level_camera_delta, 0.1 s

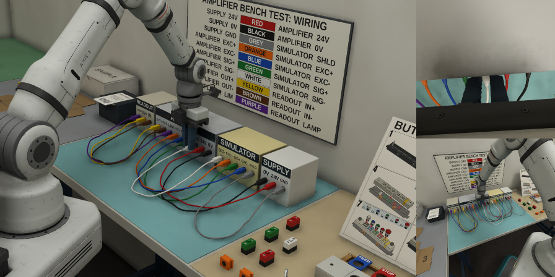R -29 642 1440, 1 100 1, 67 0 -74, 11. Base. Camera 700, 2 40 92, 100 -4 0

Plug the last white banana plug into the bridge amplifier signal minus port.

R510500510500500500489
